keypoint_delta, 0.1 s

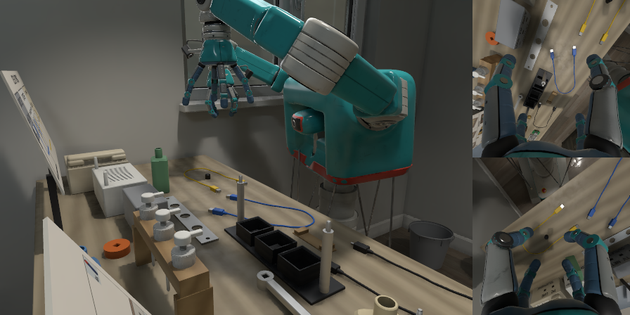R -40 127 989, 9 100 -1, -74 6 -67, 65, tips 0 -44 123, 35 0 123, 0 35 123, -35 0 123. L -40 66 730, 0 100 0, -20 0 98, 126, tips 0 73 123, 73 0 123, 0 -73 123, -73 0 123. Base. Camera 351, 0 27 96, 100 1 0

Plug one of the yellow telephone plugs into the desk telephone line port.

R491527485501499472503498514t500512500i495500500m500495500r505500500 L500500500 B500500500
